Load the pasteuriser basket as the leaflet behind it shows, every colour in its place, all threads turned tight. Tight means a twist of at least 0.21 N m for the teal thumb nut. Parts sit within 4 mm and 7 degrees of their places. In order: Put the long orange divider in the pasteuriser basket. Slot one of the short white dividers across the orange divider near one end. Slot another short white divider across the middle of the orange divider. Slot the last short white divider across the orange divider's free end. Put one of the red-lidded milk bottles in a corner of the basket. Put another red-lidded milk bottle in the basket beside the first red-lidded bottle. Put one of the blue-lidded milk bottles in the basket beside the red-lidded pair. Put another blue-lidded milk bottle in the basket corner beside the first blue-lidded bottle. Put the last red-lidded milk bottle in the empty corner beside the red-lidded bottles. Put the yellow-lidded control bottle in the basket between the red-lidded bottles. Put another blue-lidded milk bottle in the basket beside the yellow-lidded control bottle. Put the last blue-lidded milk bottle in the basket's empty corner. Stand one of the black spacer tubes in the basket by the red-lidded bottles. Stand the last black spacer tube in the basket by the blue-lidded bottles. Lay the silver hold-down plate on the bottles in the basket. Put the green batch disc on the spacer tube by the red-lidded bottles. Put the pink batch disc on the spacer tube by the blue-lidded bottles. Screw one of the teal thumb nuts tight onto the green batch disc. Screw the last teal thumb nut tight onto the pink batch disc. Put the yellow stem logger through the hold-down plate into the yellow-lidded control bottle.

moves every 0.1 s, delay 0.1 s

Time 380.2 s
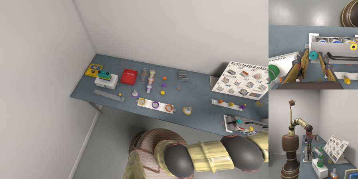C562 R756690276500600500400500508034e653600257

R497497499500443500500
R497497499500442500500
R498498499500442500500
R498498499500443500500
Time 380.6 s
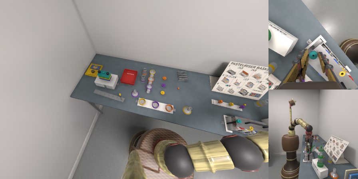C562 R756690276500600500426500433034e653600257

R498498499500443500500
R498498499500442499500
R498498499500442499500
R497498499500443500500
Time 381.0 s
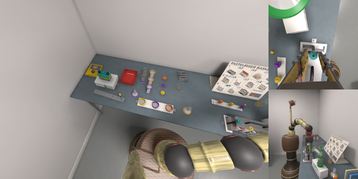C562 R756690276501600500498500400034e653600257

R498498500500443500500
R498498500500443500500
R498498499500442499500
R497498499500442499500
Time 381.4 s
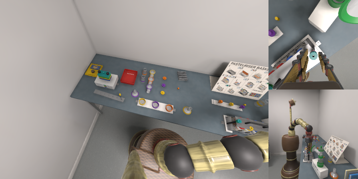C562 R756690276500600500571500429034e653600257

R497498499500443500500
R498497499499443500500
R499498499500443499500
R498498500500442499500
